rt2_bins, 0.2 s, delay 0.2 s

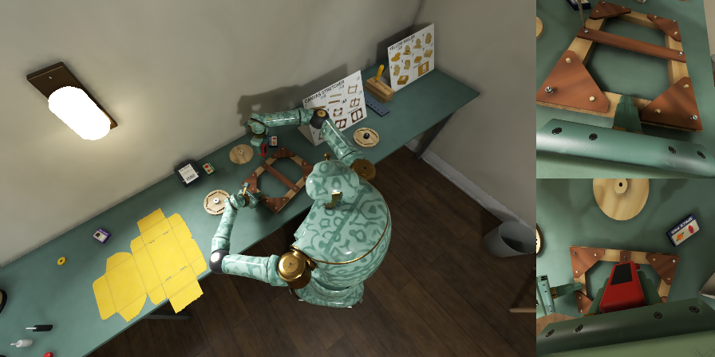R 608 -186 966, 2 0 -100, 20 -98 1, 42. L 509 -13 813, -8 -75 -66, -99 11 -1, 0. Base. Camera 20 371 1999, 37 -36 -86, -79 -61 -9

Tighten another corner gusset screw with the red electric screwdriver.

0 129 136 139 128 128 128 181 128 128 128 128 128 128 255 128 128 128
